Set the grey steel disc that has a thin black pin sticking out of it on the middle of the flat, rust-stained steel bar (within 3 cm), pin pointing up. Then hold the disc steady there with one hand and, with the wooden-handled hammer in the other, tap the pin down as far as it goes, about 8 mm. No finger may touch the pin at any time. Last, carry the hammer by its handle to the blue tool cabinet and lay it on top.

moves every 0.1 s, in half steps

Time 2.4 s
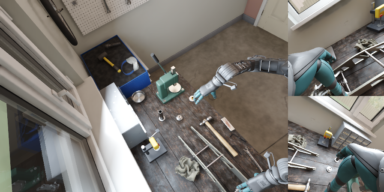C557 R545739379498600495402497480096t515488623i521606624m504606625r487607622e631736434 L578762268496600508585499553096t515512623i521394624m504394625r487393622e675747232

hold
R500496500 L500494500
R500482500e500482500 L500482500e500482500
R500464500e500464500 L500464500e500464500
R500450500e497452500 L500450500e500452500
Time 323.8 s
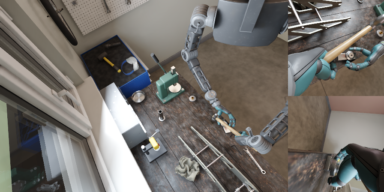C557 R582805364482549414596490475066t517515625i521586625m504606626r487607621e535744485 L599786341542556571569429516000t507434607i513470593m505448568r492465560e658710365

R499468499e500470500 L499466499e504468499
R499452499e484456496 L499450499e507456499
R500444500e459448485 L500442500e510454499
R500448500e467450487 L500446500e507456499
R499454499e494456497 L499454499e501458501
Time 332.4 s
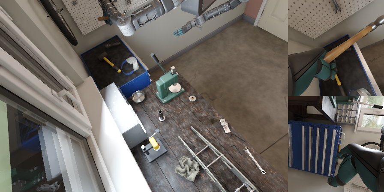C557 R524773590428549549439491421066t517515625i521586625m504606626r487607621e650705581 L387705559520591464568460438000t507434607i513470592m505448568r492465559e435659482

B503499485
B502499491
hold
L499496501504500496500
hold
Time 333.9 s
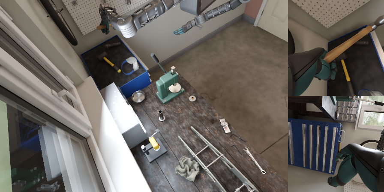C557 R525773592430549552437491423066t517515625i521586625m504606626r487607621e651705579 L376715542510594467586475456000t507434607i513470592m505448568r492465559e440654470

L457536407506472523500
L457536407503470523500
L457536410503470523500
L457538410504472524500
L457538410504472524500
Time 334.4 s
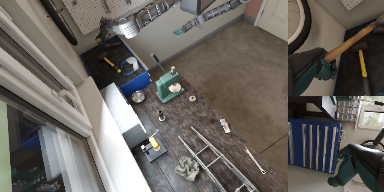C557 R525773592430549552437491423066t517515625i521586625m504606626r487607621e651705579 L364726518499595468598494480000t507434607i513470592m505448568r492465559e445649462

L457538412503474523500
L460544421504476521500
L464550431504478518500
L467558439504482516500
L469560446503484514500
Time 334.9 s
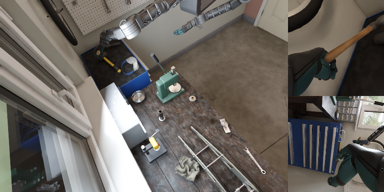C557 R525773592430549552437491423066t517515625i521586625m504606626r487607621e651705579 L354739498490594467599510500000t507434607i513470592m505448568r492465559e445652462

L472562446503484514500
L470562448504484516500
L470560448504486516500
L473556453503486514500
L479542465503488511500e490532524
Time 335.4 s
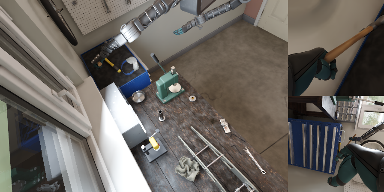C557 R525773592430549552437491423066t517515625i521586625m504606626r487607621e651705579 L347755485485592465597521513000t507434607i513470592m505448568r492465559e443662468

L486526477503492508500
L490508490
L497500494504500504500
hold
L497496500504500504500
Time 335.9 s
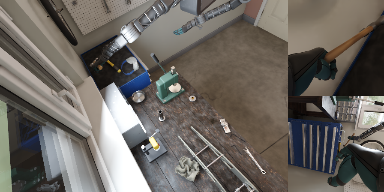C557 R525773592430549552437491423066t517515625i521586625m504606626r487607621e651705579 L345759482483592464596524517000t507434607i513470592m505449568r492465559e442665470

hold
L499496501504500504500
hold
hold
L499498501503500503500
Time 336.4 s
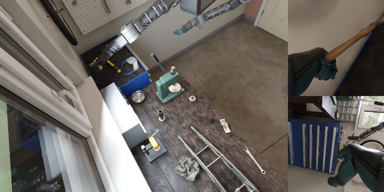C557 R525773592430549552437491423066t517515625i521586625m504606626r487607621e651705579 L345759482482592465595525517000t507434607i513470592m505449568r492465559e442665470

hold
L499502501
L499508499
L500522500
L500540500
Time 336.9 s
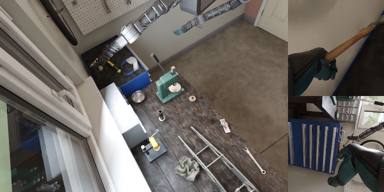C557 R524773592430549552437491423066t517515625i521586625m504606626r487607621e651705579 L345761482482592464595525517000t507434607i513470592m505448568r492465559e442667471

L500552500
L500556500
L499550501503500503500
L500540503
L501528504501500501500
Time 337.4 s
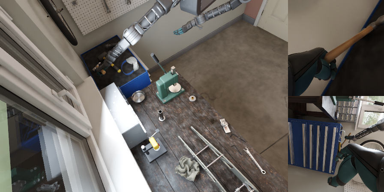C557 R525773592430549552437491423066t517515625i521586625m504606626r487607621e651705579 L345775482482592464595525516000t507434607i513470592m505449568r492465559e442677479

L501514501
L499506501
hold
L500500503
hold
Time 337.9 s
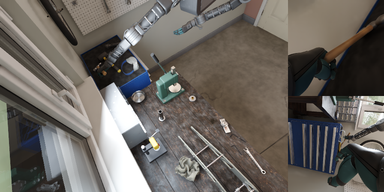C557 R524773592430549552437491423066t517515625i521586625m504606626r487607621e651705579 L345777482482592464595526516000t507434607i513470592m505448568r492465559e442679480

hold
Lt490521512i501499505m500499506r500500507
Lt489528513i504497506
Lt491530513i505495508r499500507
Lt492533508i504494508m500501504r499499508
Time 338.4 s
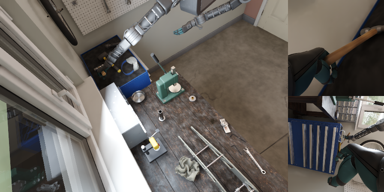C557 R524773592430549552437491423066t517515625i521586625m504606626r487607621e651705579 L345777482481592464595526517000t497461620i517467600m505448573r491465567e442679480

Lt492529503i503496506m500503503r499499508
Lt490519499i501500503m501504501r500498508
Lt493498496i499502501m501505500r500501505
Lt498482496m501506499r500502503
Lt503469494i499501501m500505500r500503502
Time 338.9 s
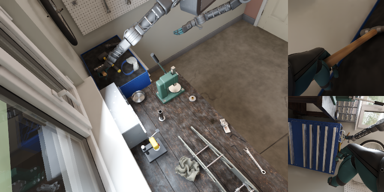C557 R524773592430549552437491423066t517515625i521586625m504606626r487607621e651705579 L345777482481592465595526517000t487471619i518466605m506455576r491465577e442679480

Lt507472494i500500502m499503502r501503502
Lt511474494m499500505r501502503
Lt516479495i500501502m499498507
L500500500t515486497i500502501m500498506r500502503
L501502501501498496500
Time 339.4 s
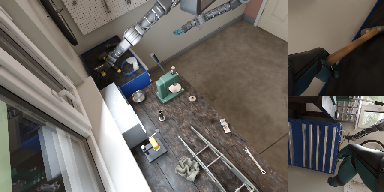C557 R524773592430549552437491423066t517515625i521586625m504606626r487607621e651705579 L345777482482592465595526517000t504445616i519465609m505454582r491468581e442679480

L506506503504496493500
L510510507511494489500
L511512508513492484500
L510510507511492486500
L507508507507496490500
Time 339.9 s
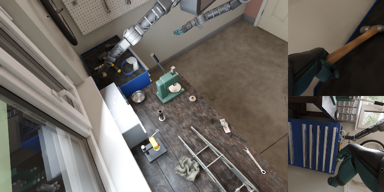C557 R524773592430549552437491423066t517515625i521586625m504606626r487607621e651705579 L348779484493596472596515525000t506445616i518466609m505454582r491468581e442679480

L504506504503498494500
L501502501
hold
hold
Lt495511504i501497504m500506499r499498506
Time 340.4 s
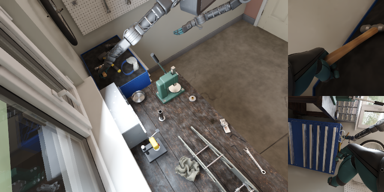C557 R524773592430549552437491423066t517515625i521586625m504606626r487607621e651705579 L348780484494596473596513525000t506445616i518466609m505454582r491468581e442679481

Lt490526507i502492506m500502503r499495509
Lt489531507i503490508m500501504r499495509
Lt490531503i502489507m500499506r499494508
Lt495514501i501495504m500499505r499494508
L500502500497500497500t503490499i500499502m500499505r499495507
